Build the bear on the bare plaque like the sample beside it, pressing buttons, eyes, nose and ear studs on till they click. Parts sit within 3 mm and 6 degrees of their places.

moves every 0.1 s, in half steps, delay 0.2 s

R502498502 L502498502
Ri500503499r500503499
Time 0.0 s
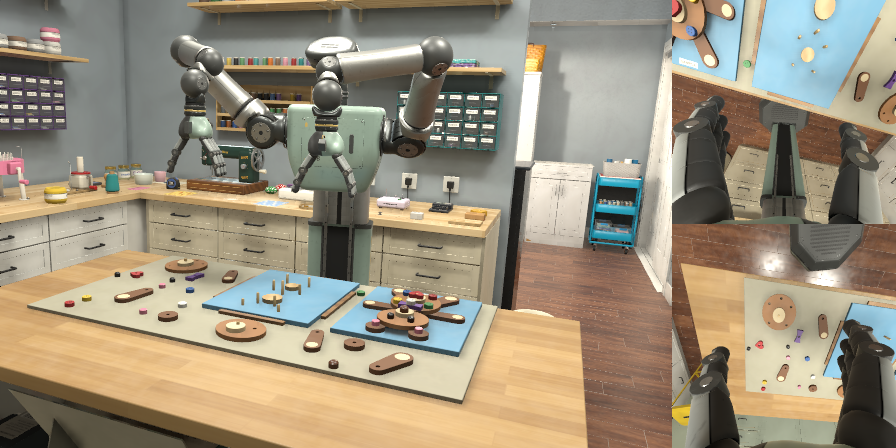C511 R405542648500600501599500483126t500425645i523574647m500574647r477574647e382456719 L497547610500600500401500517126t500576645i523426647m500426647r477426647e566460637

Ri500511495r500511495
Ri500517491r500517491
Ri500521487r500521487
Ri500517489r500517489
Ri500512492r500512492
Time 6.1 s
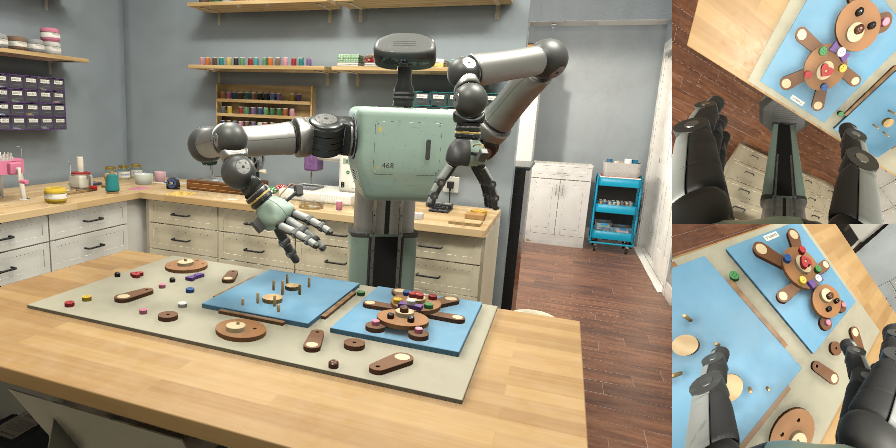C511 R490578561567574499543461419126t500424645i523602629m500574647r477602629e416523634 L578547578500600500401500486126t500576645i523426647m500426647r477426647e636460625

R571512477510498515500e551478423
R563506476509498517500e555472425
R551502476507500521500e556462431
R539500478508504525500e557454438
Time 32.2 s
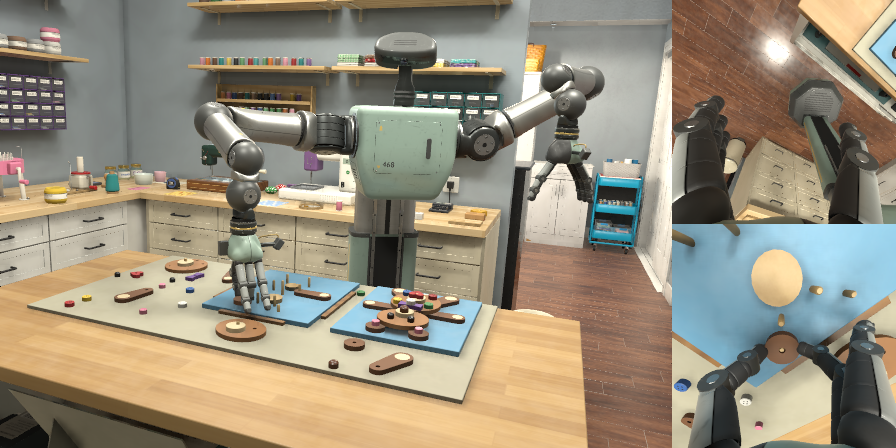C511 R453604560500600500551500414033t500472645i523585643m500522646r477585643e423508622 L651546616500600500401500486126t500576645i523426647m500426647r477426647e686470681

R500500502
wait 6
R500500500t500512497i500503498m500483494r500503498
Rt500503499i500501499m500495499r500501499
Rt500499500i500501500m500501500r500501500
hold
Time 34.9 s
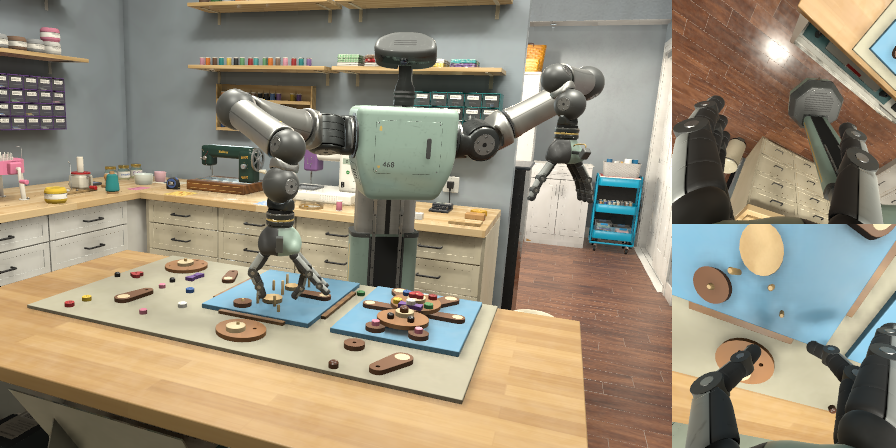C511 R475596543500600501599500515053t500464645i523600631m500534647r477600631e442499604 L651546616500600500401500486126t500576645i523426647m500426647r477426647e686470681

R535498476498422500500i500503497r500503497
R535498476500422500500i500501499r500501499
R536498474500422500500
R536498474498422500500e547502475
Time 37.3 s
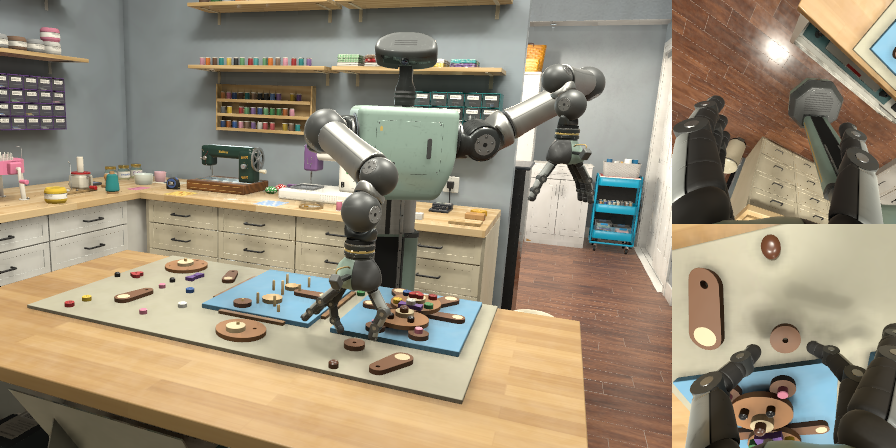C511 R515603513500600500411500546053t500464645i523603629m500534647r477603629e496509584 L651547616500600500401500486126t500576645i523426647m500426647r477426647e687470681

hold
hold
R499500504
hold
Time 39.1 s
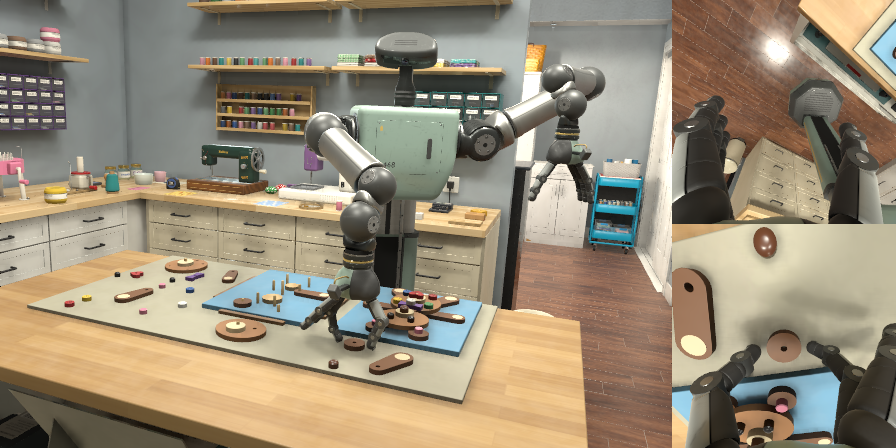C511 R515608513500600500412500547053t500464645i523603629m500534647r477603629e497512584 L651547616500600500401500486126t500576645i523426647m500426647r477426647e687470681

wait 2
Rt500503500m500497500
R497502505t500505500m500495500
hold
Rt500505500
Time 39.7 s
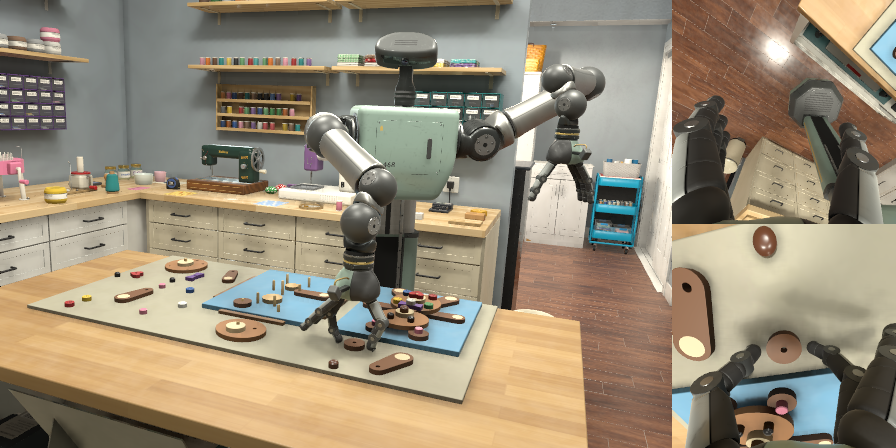C511 R515609513499600500412499547053t500464645i523603629m500534646r477603629e498513584 L651547616500600500401500486126t500576645i523426647m500426647r477426647e686470681

Rt500505500m500495500
Rt500505500
Rt500505500
Rt500505500
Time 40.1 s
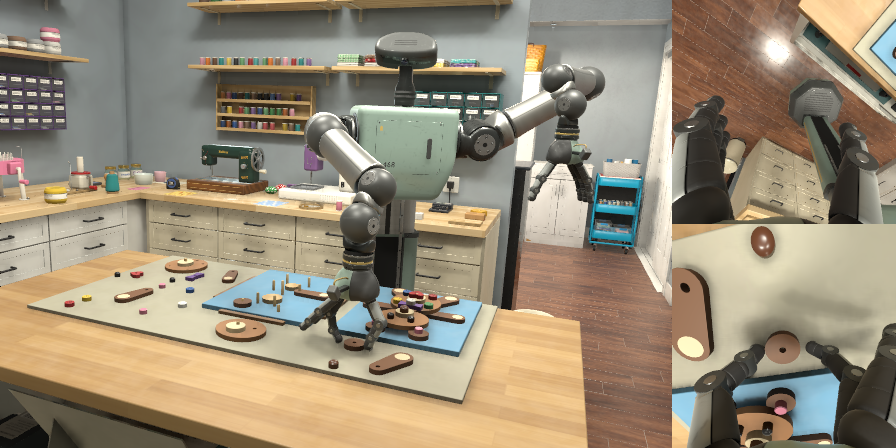C511 R515609513499600500412499547047t500468645i523603629m500533646r477603629e497513584 L651547616500600500401500486126t500576645i523426647m500426647r477426647e686470681

Rt500505500
Rt500505500
Rt500505500m500495500
Rt500506500m500495500
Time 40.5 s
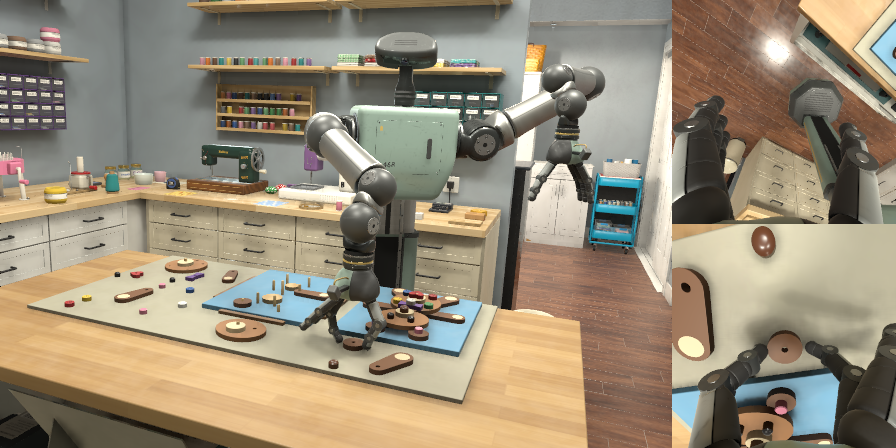C511 R515609513499600500412499547043t500472645i523603629m500533647r477603629e497513584 L651547616500600500401500486126t500576645i523426647m500426647r477426647e686470681

Rt500506500m500495500
Rt500506499m500495500
Rt500503499m500498500
Rt500508497i500497503m500489497r500497503
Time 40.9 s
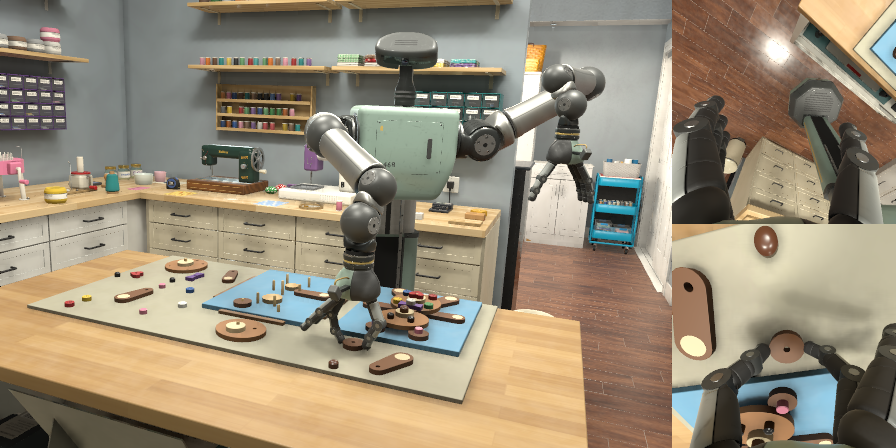C511 R515609513500600500412500547037t500475646i523603629m500530647r477603629e497513584 L651547616500600500401500486126t500576645i523426647m500426647r477426647e687470681

R497504505t500514495i500494505m500480494r500494505
Rt500518494i500494505m500475492r500494505
R497502505t500517494i500494505r500494505
R497498505i500494505r500494505
R495488505i500494505r500494505
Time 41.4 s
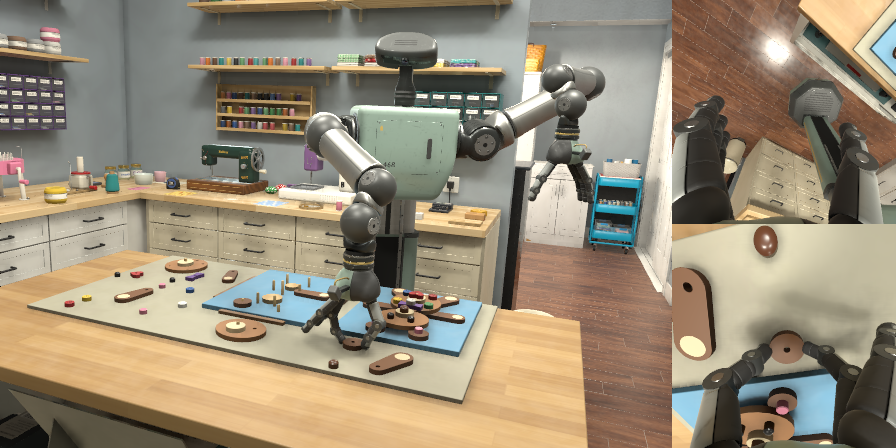C511 R515609513500600500412500547034t500477645i523598633m500528646r477598633e497513584 L651547616500600500401500486126t500576645i523426647m500426647r477426647e686470681

R495468505i500493505r500493505
R482454517500508500500
R462448540500522500500
R442458556500542500500i500498501r500498501
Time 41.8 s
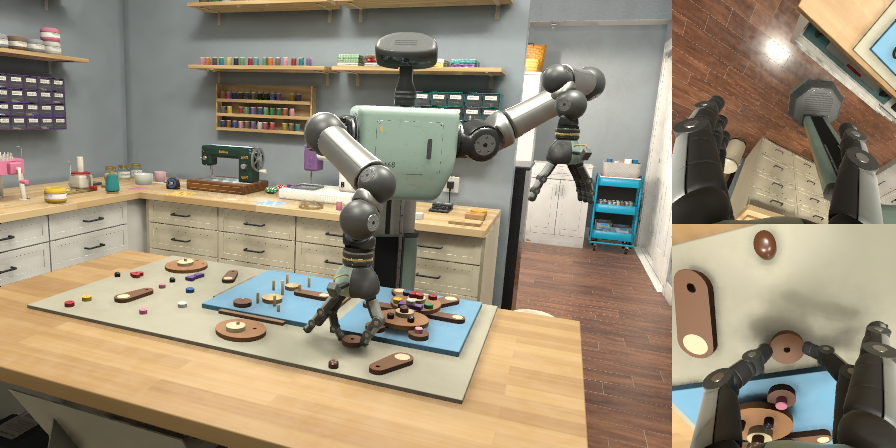C511 R515606513500600500412500547033t500477645i523592638m500528646r477592638e496511584 L651547616500600500401500486126t500576645i523426647m500426647r477426647e687470681

R433474563500562498500i500497502r500497502
R433490563502572498500
R438496558502574500500
R444500555502576500500e424502532
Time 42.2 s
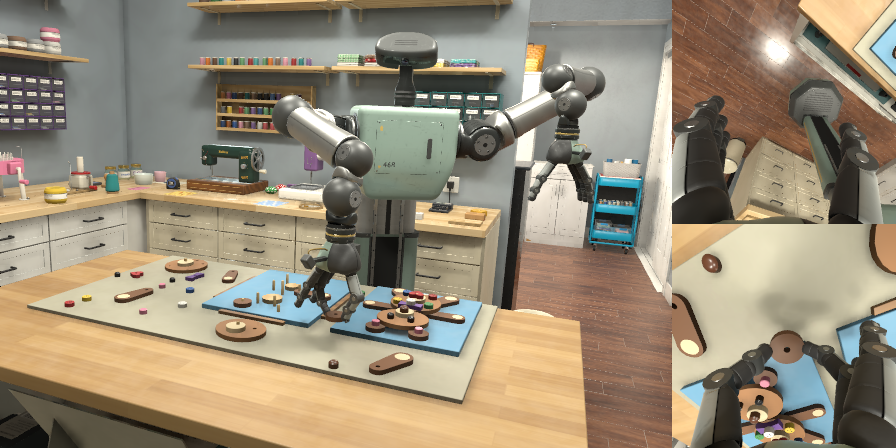C511 R504598523500600499430500572033t500477645i523588641m500528646r477588641e473502588 L651546616499600500401499486126t500576645i523426647m500426647r477426647e687470681

R444498555502576500500i500500499r500500499e431494535
R442498558502576500500e435498536
R440500558500576500500i500499500r500499500e435500540
R440502558500572498500i500495502r500495502e440492544
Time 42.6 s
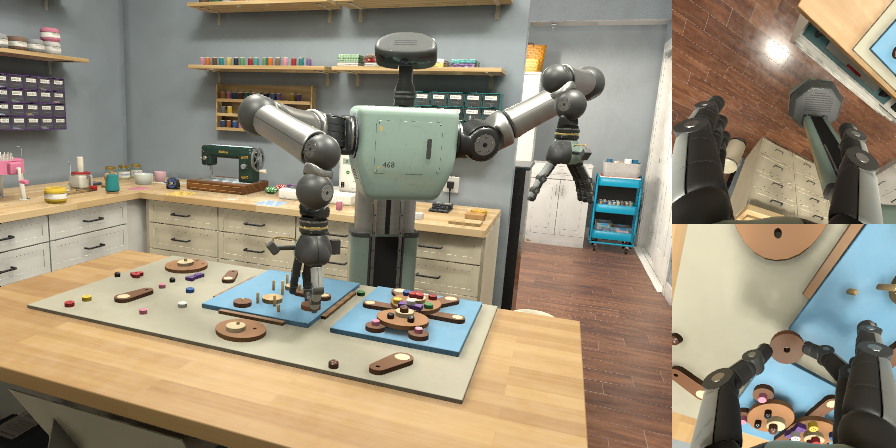C511 R491597535500600500480500598033t500477645i523586642m500528646r477586642e454502595 L651547616500600500401500486126t500576645i523426647m500426647r477426647e686470681

R442504556502562498500i500494503r500494503
R454510546502550500500
R470516529500534500500i500496502m500475492r500496502
R484516517500518500500
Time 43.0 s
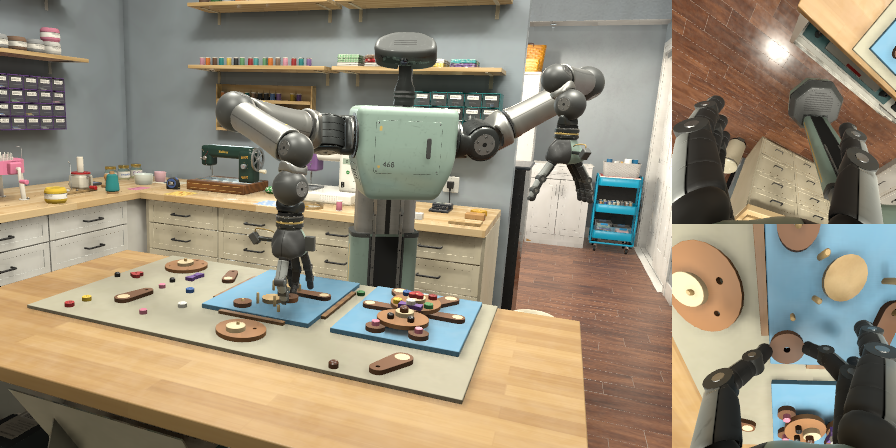C511 R478598548500600500533500594033t500477645i523582643m500528646r477582643e439501606 L651546616500600500401500486126t500576645i523426647m500426647r477426647e687470681

hold
hold
hold
hold
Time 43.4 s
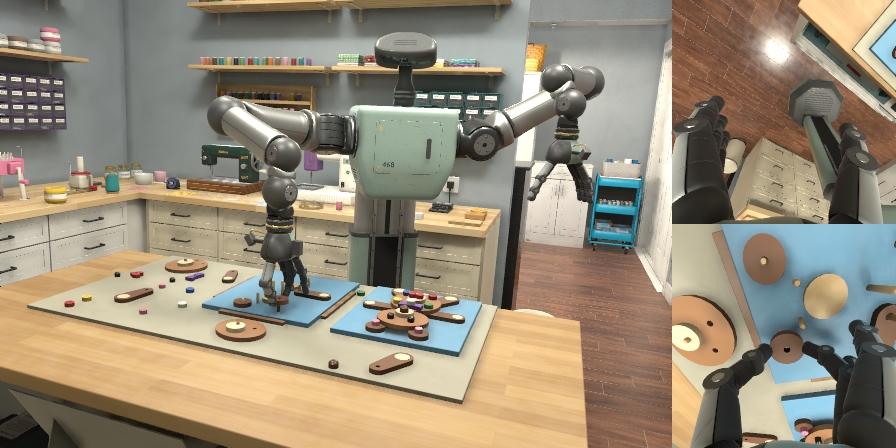C511 R473601552500600500549500587033t500477645i523579645m500528646r477579645e435504609 L651546616500600500401500486126t500576645i523426647m500426647r477426647e686470681

hold
R500498500
hold
hold
hold
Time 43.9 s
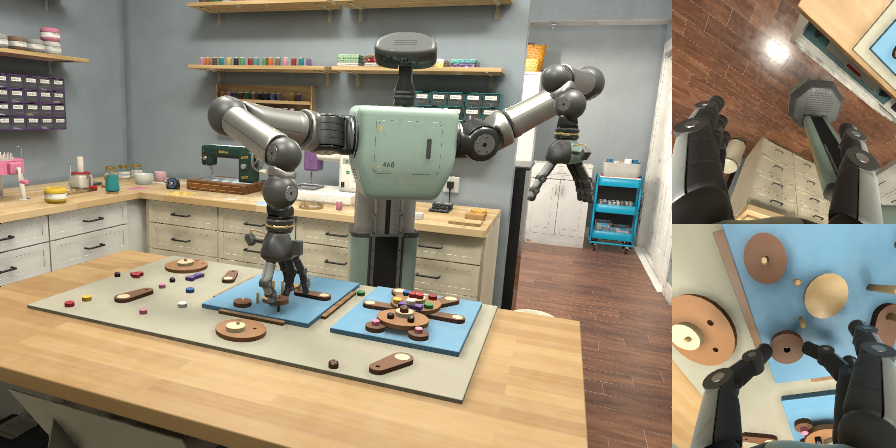C511 R473601551500600500548500588033t500477645i523578645m500528646r477578645e435504609 L651546616500600500401500486126t500576645i523426647m500426647r477426647e686470681

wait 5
R500498500
R500500498502502502500
R497500496
R498502498502500502500
R498504502
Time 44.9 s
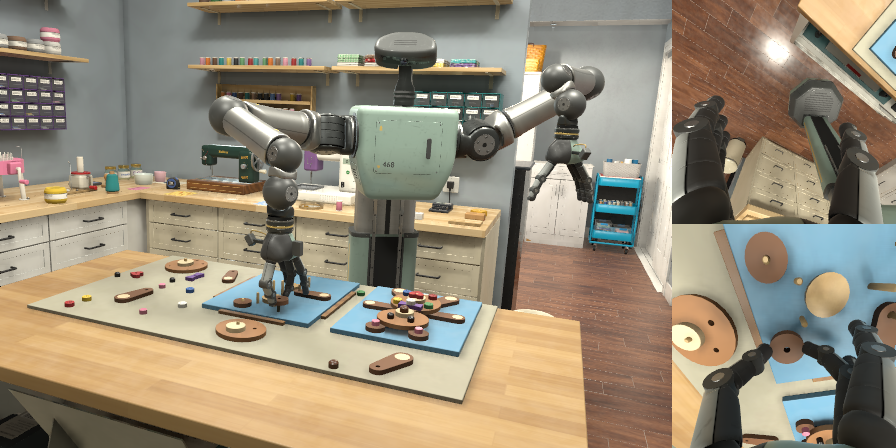C511 R473601551499600501549500587033t500477645i523578645m500528646r477578645e436504608 L651546616500600500401500486126t500576645i523426647m500426647r477426647e686470681

R500506502
R500506502
R500508502
R500508502
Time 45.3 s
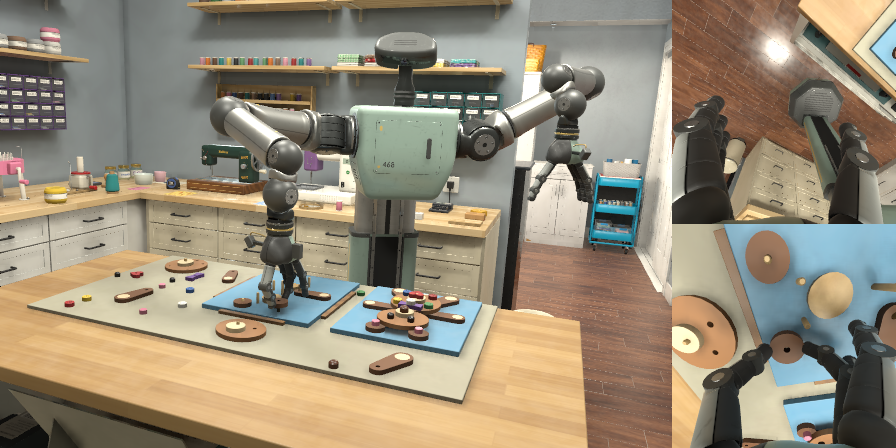C511 R473602550499600502549499587033t500477645i523578645m500528646r477578645e437504607 L651546616500600500401500486126t500576645i523426647m500426647r477426647e686470681

R500508502
R500508502
R500508502
R500504502
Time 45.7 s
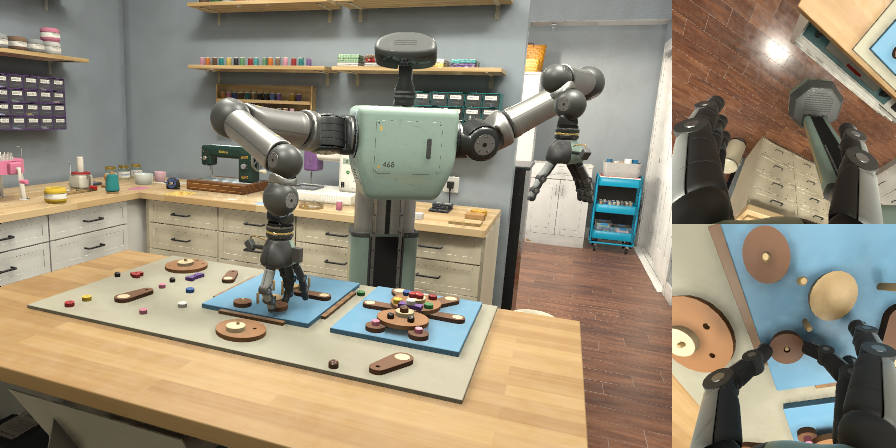C511 R473604550499600502549499587033t500477645i523578645m500528646r477578645e437505607 L651546616500600500401500486126t500576645i523426647m500426647r477426647e686470681

hold
hold
R500500502t500509497m500486496
Rt500501500m500499500
Rt500499500m500501500
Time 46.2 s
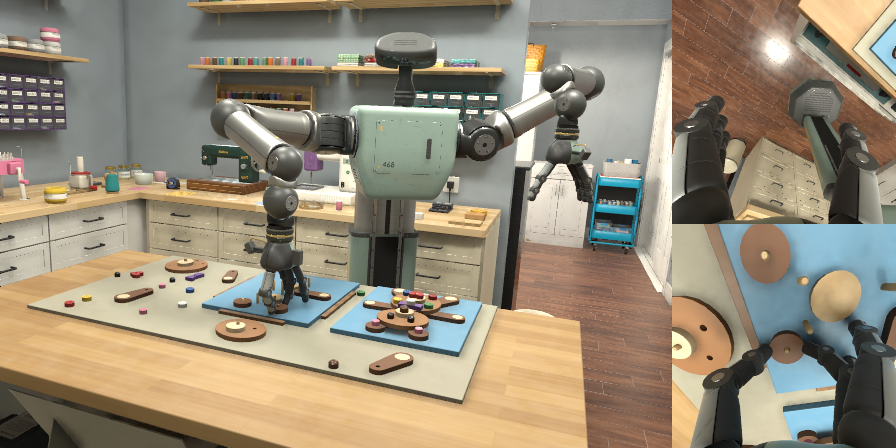C511 R473605551499600502549499587033t500477645i523578645m500528646r477578645e437505607 L651546616500600500401500486126t500576645i523426647m500426647r477426647e686470681

hold
Rt500499500
R498496502t500499500m500501500
R498486502t500495500m500504500
R498478500t500487500i500512494m500509500r500512494
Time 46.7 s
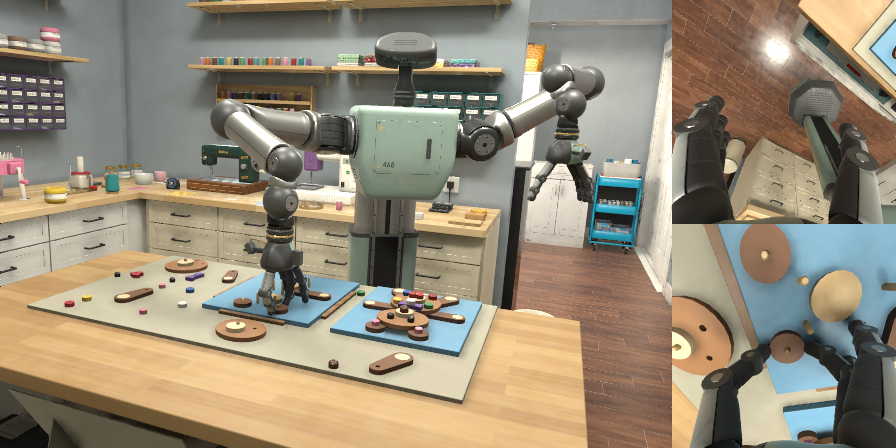C511 R473606550499600502549499587037t500476645i523578645m500530646r477578645e437506607 L651546616500600500401500486126t500576645i523426647m500426647r477426647e686470681

R498474498500496500500t500485500i500516491m500511500r500514492
R493476495500492500500t500485500i500519488m500512500r500517489
R490476485500484500500t500487500i500514490m500511500r500512492
R484478478498476500500t500487500i500509493m500511500r500511492
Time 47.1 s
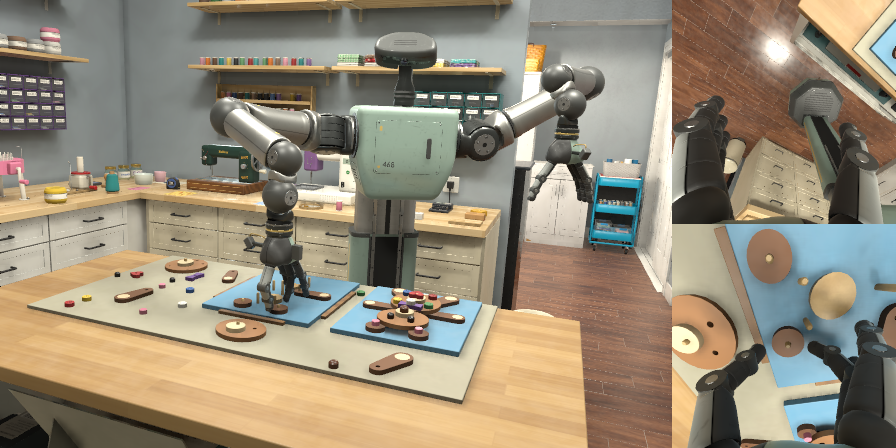C511 R473601550499600502547499588057t500465645i523590639m500539647r477589640e437504607 L651546616500600500401500486126t500576645i523426647m500426647r477426647e686470681

R482482476498468500500t500487500i500505496m500511500
R482486478500464500500t500487500m500512500r500504497
R482490478500462500500t500487500m500512500
R482494478498460500500t500487500i500501499m500512500
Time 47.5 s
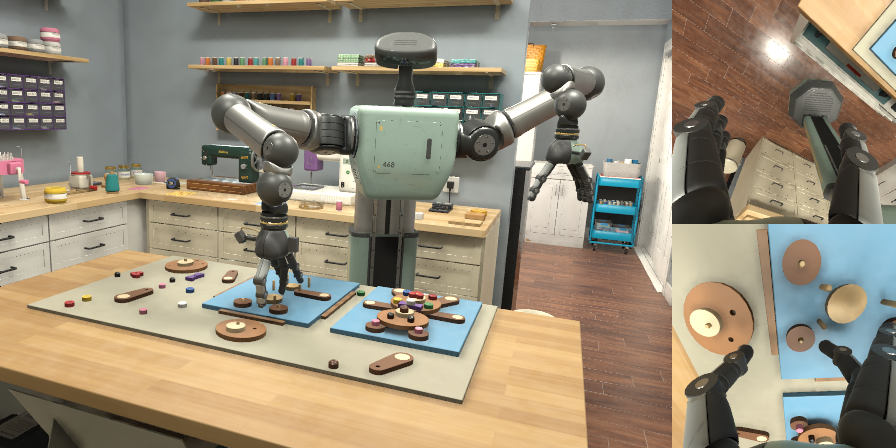C511 R470598546499600501532500595081t500452645i523601631m500550647r477601631e438502607 L651546616500600500401500486126t500576645i523426647m500426647r477426647e686470681

R485496480498460500500t500487500m500512500r500502498e515490490
R487496482500460500500t500487499i500502498m500512499e518490487
R485496480500458500500m500508500e518492487
R485498482498458500500m500503500
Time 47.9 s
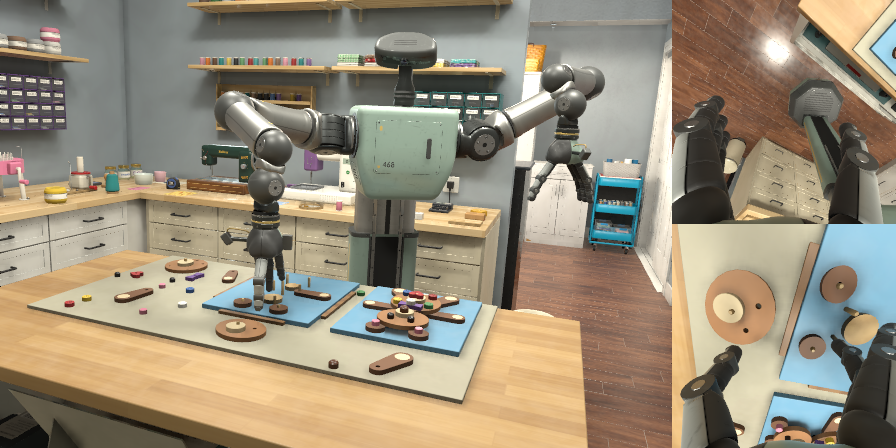C511 R466596541499600500502500600110t500438646i523601631m500565647r477601631e440500605 L651546616500600500401500486126t500576645i523426647m500426647r477426647e686470681

R485498482498458500500m500499500
R485500482500458500500t500498500m500497500
R485500480500460500500
R484500478498460500500
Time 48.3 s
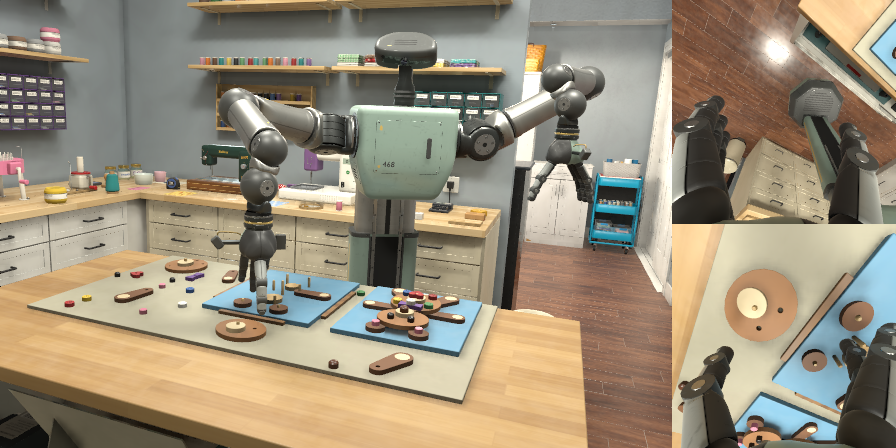C511 R463596536499600500471500596125t500430645i523601631m500572647r477601631e443499603 L651546616500600500401500486126t500576645i523426647m500426647r477426647e687470681

R484500478498460500500
R482502478500460500500e524510482
R487506482500466500500e522516482
R490508487500474500500
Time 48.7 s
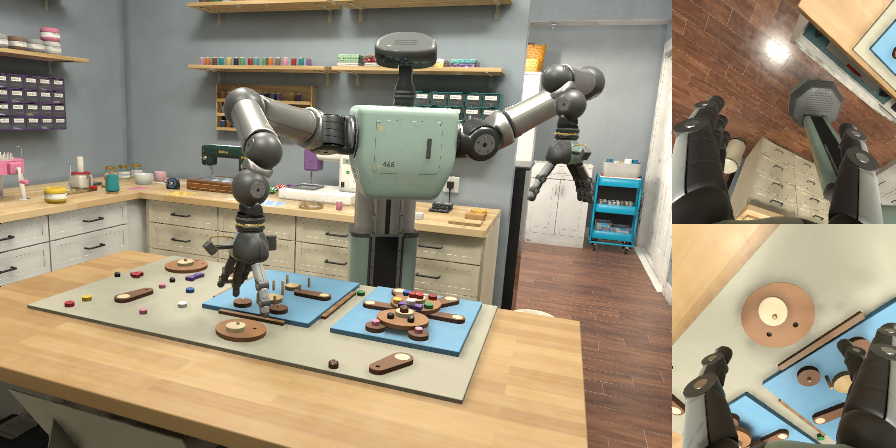C511 R460597531499600500443500582125t500428645i523601631m500570647r477601631e447499600 L651546616500600500401500486126t500576645i523426647m500426647r477426647e687470681

R493510491500480500500
R493510493498482500500
R496506499
R498500502500498500500
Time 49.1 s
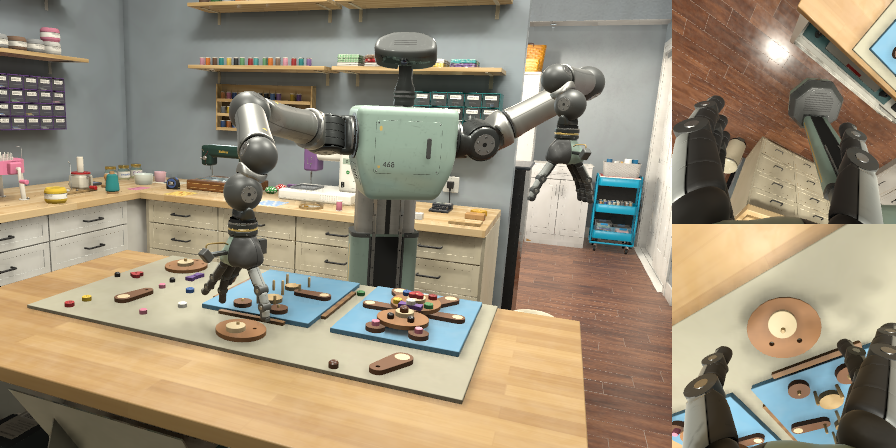C511 R457599527500600500426500568125t500428645i523601631m500570647r477601631e451501597 L651546616500600500401500486126t500576645i523426647m500426647r477426647e687470681

R500498502
hold
R500500502
R499504504e498518498
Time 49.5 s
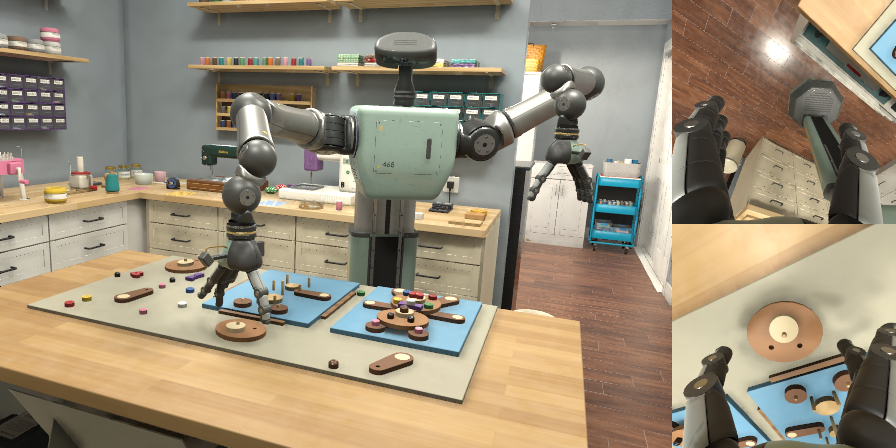C511 R457600526500600500424500564125t500428645i523601631m500570647r477601631e451501597 L651546616500600500401500486126t500576645i523426647m500426647r477426647e686470681

R499512504500498500500
R497524505
R500532502
R500532502
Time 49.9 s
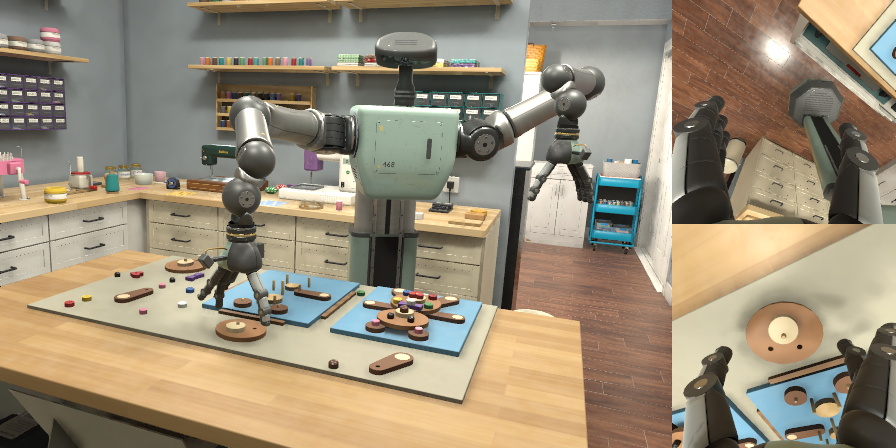C511 R456602527500600500423500564125t500428645i523601631m500570647r477601631e451505597 L651546616500600500401500486126t500576645i523426647m500426647r477426647e687470681

R500526502
R501518504
R501510504
hold
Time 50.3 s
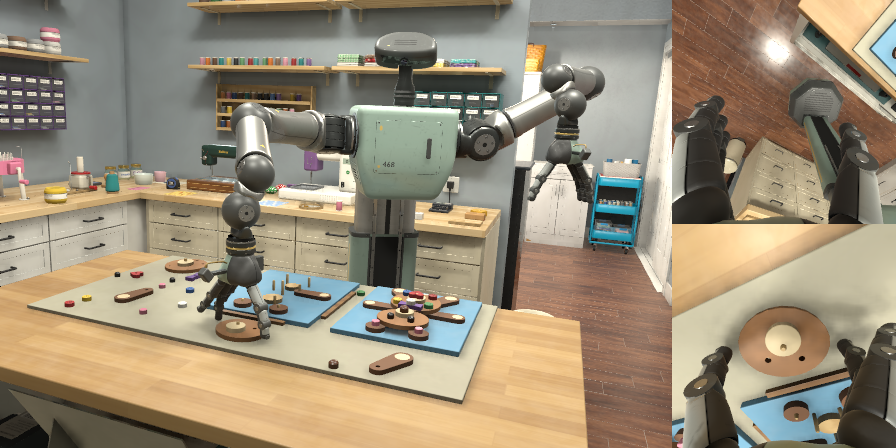C511 R456608527500600500423500564125t500428645i523601631m500570647r477601631e451508596 L651547616500600500401500486126t500576645i523426647m500426647r477426647e687470681

R498502502
Rm500499500
hold
Rt500502500i500502498m500497500r500502498
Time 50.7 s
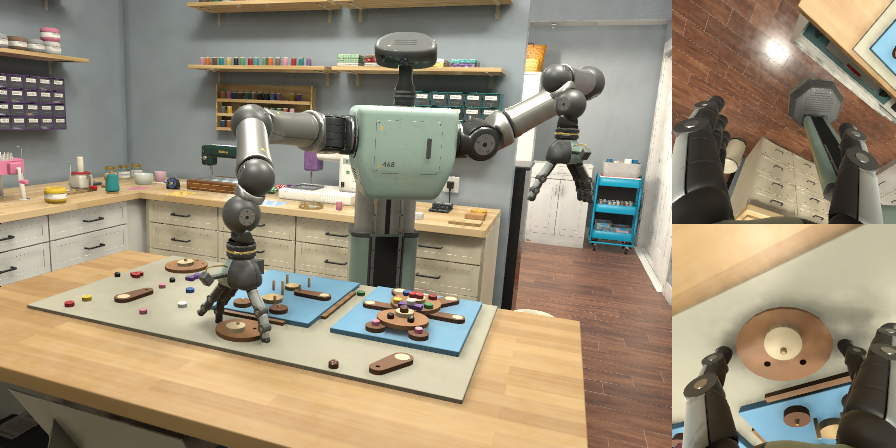C511 R457609527500600500423500564125t500428645i523601631m500571646r477601631e452508596 L651546616500600500401500486126t500576645i523426647m500426647r477426647e687470681

Rt500505500m500494501
Rm500493501
Rt500505500m500493501r500502498
Rt500505500m500493501
Rm500493501
Rm500492501
Rt500504501m500492501
Rm500492501
Rm500492501
Rt500504500m500492501
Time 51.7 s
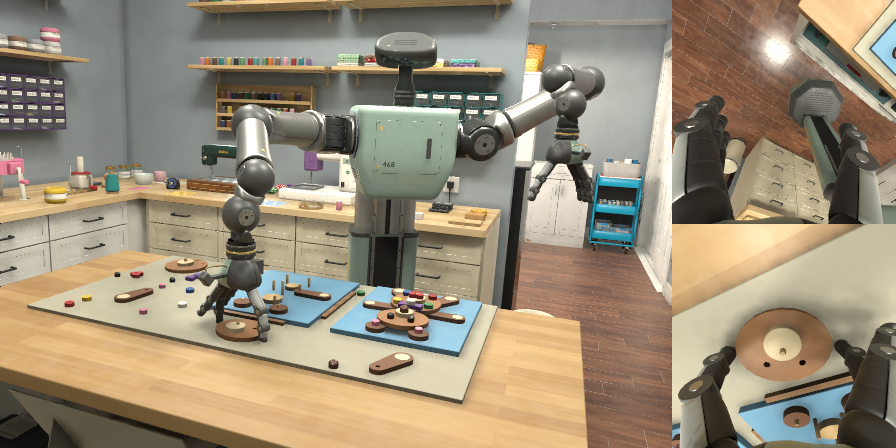C511 R456609527500600500423499564114t500434644i523601631m500565645r477600631e452508596 L651546616500600500401500486126t500576645i523426647m500426647r477426647e686470681

Rm500492501
Rt500504500m500491501
Rt500499500
Rt500504502i500502498m500489503r500502498
Rt500515503i500499501m500474503r500499500
Rt500525503i500496503m500460500r500496503
Rt500527502i500494505m500456498r500494505
Rt500527501i500493506m500456497r500495504
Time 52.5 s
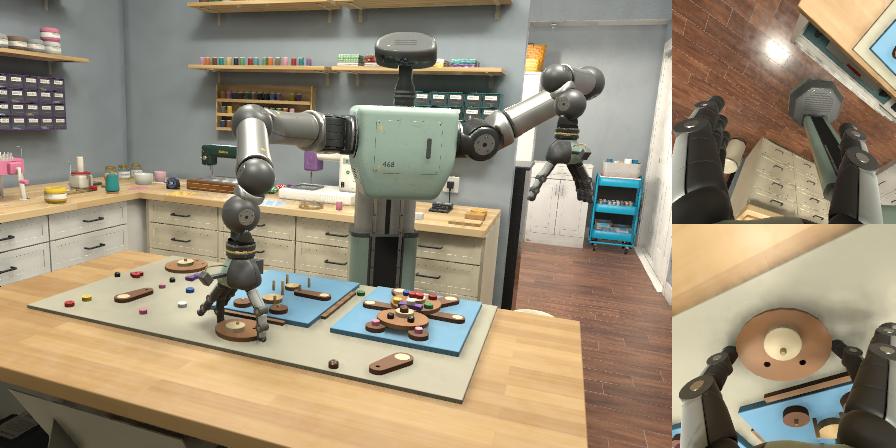C511 R456609527499600500423499564107t500436645i523600632m500561646r477598633e452508596 L651546616500600500401500486126t500576645i523426647m500426647r477426647e686470681

R500500502i500494505r500497502
R500496502i500494504r500497502
R501480504
R501460506498502500500r500497502
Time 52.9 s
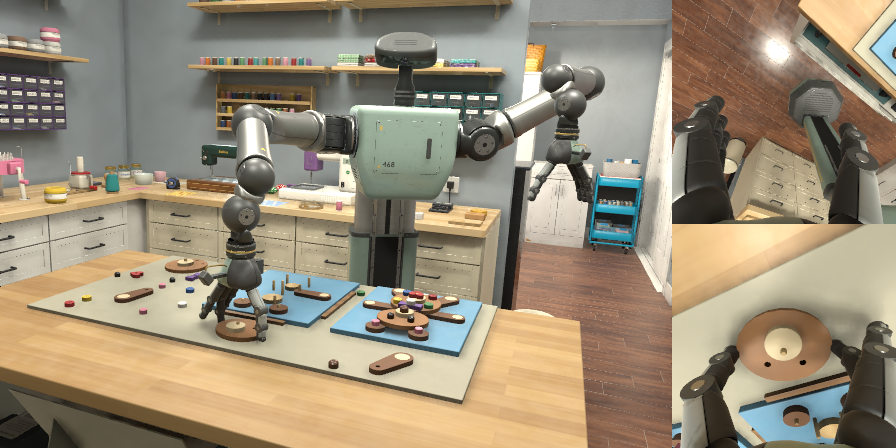C511 R456609527499600501423499564105t500438645i523593638m500561646r477591639e452508596 L651547616500600500401500486126t500576645i523426647m500426647r477426647e686470681

R505444517498510500500
R509442533500524498500
R510456541500546498500
R511474543502564500500
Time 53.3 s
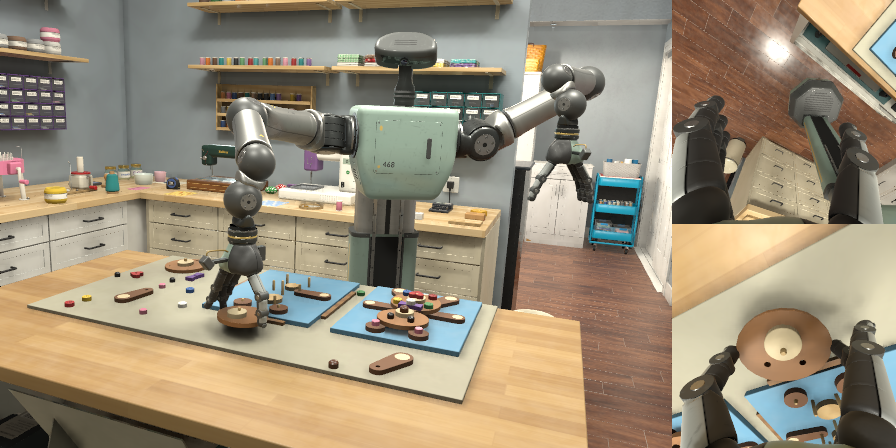C511 R457600529500600500427500568105t500438645i523585643m500560646r477588640e449504598 L651546616500600500401500486126t500576645i523426647m500426647r477426647e687470681

R510486539502572500500
R510490537502574498500
R508494535500574498500e479496520
R508494535500574500500e482496517
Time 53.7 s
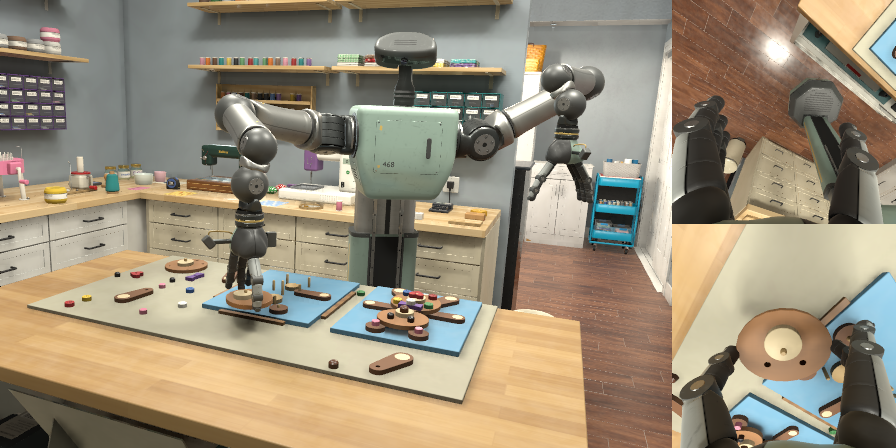C511 R460595538500600500474500596105t500438645i523585643m500560646r477588641e438503606 L651546616500600500401500486126t500576645i523426647m500426647r477426647e687470681

R510494535502574500500e486496514
R509498533502574498500e488492514
R509498531502574498500
R509498531500574500500
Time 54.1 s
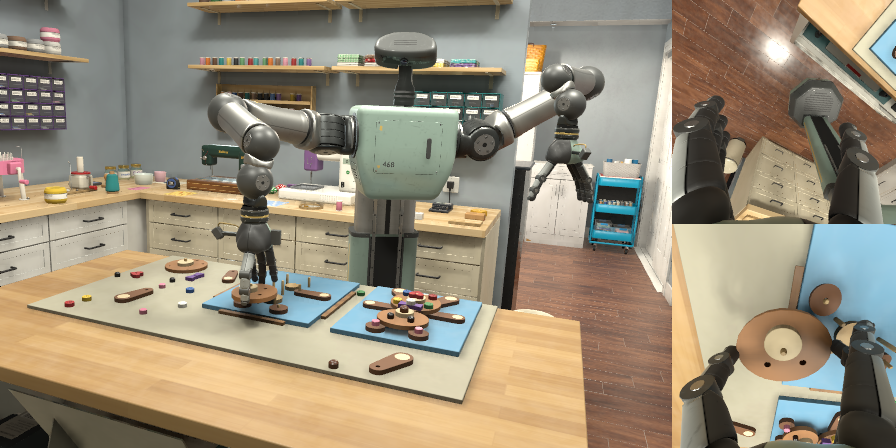C511 R461595545500600500522500598105t500438645i523585643m500560646r477588641e435502609 L651546616500600500401500486126t500576645i523426647m500426647r477426647e686470681

R507498531500574500500e486504514
R507498533502576500500e488494514
R509498533502574498500e488496514
R509500533502574498500e488502514
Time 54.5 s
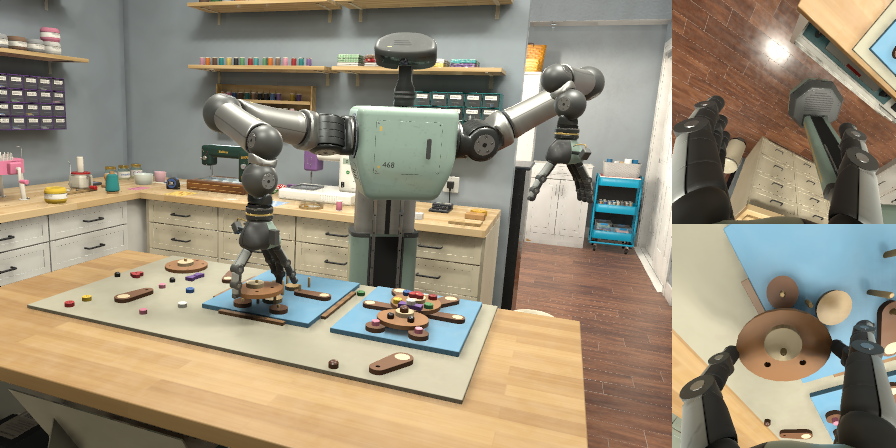C511 R463595551500600500571500570105t500438645i523585643m500560646r477588641e431502613 L651546616500600500401500486126t500576645i523426647m500426647r477426647e686470681

R510500535502574500500
R510500537500574500500
R510502539500574500500
R508506539502572500500e486502516
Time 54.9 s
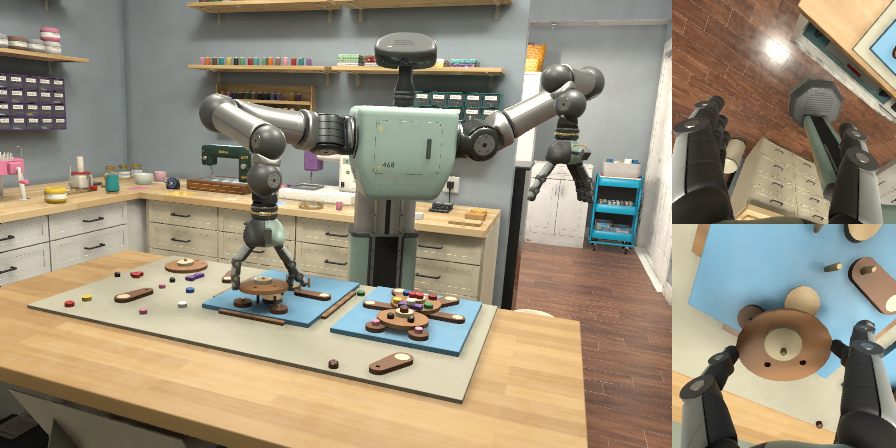C511 R465595558500600500598500521105t500438645i523585643m500560646r477588641e428502617 L651546616500600500401500486126t500576645i523426647m500426647r477426647e686470681

R507512533502564500500e493494509
R508514523500552500500e497500505
R504510514500530498500e498506502
Re498502502
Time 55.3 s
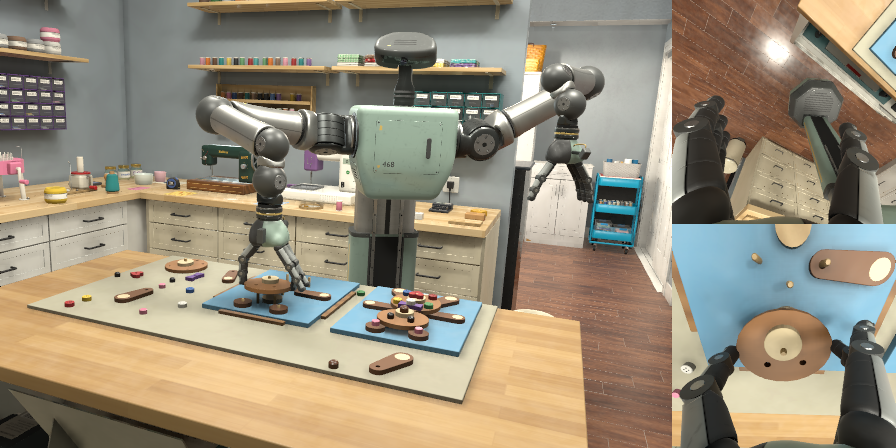C511 R466597565500600500596500471105t500438645i523585643m500560646r477588641e425503621 L651546616500600500401500486126t500576645i523426647m500426647r477426647e686470681

R500498502500502500500
hold
hold
hold
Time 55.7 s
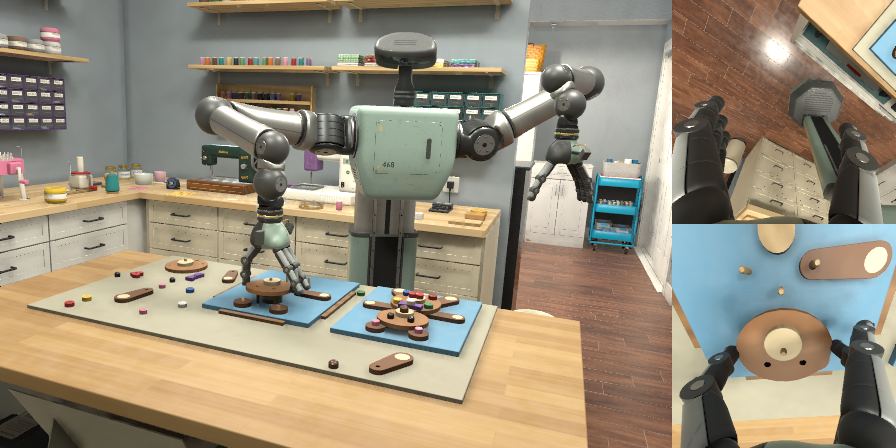C511 R467598566500600500593500462105t500438645i523585643m500560646r477588641e424504622 L651546616500600500401500486126t500576645i523426647m500426647r477426647e686470681

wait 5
R502500502500498500500
R502502502502498502500
R502504502
hold
